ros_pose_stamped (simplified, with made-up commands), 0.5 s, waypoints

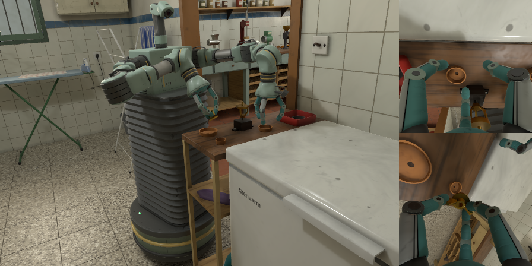R 494 -163 123, 55 7 -83, 80 -34 50, 26, tips 0 -43 146, 8 6 147, -8 6 147. L 615 34 71, 0 0 -100, 24 -97 0, 74, tips 0 45 146, 39 -22 146, -38 -22 146. Base. Camera 1209 -944 430, -67 66 -34, 72 69 -6
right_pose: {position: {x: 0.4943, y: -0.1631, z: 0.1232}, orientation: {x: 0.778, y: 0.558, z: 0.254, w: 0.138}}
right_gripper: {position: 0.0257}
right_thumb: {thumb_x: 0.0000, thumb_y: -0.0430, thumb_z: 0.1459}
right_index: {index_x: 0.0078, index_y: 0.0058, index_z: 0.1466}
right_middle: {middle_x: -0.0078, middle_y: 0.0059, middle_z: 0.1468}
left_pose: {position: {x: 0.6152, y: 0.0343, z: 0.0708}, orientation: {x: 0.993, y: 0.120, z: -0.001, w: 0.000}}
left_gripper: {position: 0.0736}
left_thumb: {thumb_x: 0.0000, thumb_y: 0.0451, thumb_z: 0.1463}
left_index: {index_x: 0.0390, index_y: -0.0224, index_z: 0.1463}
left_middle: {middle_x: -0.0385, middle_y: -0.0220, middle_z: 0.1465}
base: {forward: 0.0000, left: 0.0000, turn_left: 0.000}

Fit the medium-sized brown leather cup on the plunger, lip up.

right_pose: {position: {x: 0.4941, y: -0.1626, z: 0.1237}, orientation: {x: 0.778, y: 0.558, z: 0.253, w: 0.139}}
right_gripper: {position: 0.0104}
right_thumb: {thumb_x: 0.0000, thumb_y: -0.0362, thumb_z: 0.1449}
right_index: {index_x: -0.0073, index_y: 0.0017, index_z: 0.1385}
right_middle: {middle_x: 0.0080, middle_y: 0.0015, middle_z: 0.1387}
left_pose: {position: {x: 0.5870, y: 0.0689, z: 0.0544}, orientation: {x: 1.000, y: -0.024, z: 0.002, w: 0.000}}
left_gripper: {position: 0.0742}
left_thumb: {thumb_x: 0.0000, thumb_y: 0.0454, thumb_z: 0.1464}
left_index: {index_x: 0.0393, index_y: -0.0227, index_z: 0.1463}
left_middle: {middle_x: -0.0382, middle_y: -0.0218, middle_z: 0.1465}
